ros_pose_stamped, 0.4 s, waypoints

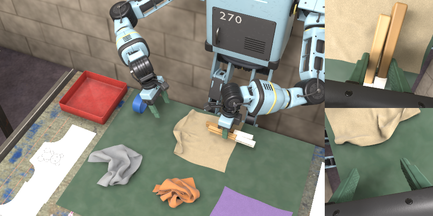R 478 -180 950, 0 36 -93, 100 -1 -1, 76. L 453 89 908, -1 0 -100, -100 0 1, 35. Base. Camera 1405 322 2158, -58 -31 -75, -44 90 -3
right_pose: {position: {x: 0.4778, y: -0.1799, z: 0.9499}, orientation: {x: -0.700, y: -0.690, z: -0.128, w: 0.133}}
right_gripper: {position: 0.0760}
left_pose: {position: {x: 0.4528, y: 0.0893, z: 0.9076}, orientation: {x: 0.706, y: -0.708, z: -0.002, w: 0.001}}
left_gripper: {position: 0.0353}
base: {forward: 0.0000, left: 0.0000, turn_left: 0.000}

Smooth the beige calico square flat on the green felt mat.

right_pose: {position: {x: 0.4805, y: -0.1527, z: 0.9320}, orientation: {x: -0.703, y: -0.693, z: -0.113, w: 0.116}}
right_gripper: {position: 0.0680}
left_pose: {position: {x: 0.4526, y: 0.0891, z: 0.9079}, orientation: {x: 0.706, y: -0.708, z: -0.002, w: 0.001}}
left_gripper: {position: 0.0306}
base: {forward: 0.0000, left: -0.0001, turn_left: 0.000}
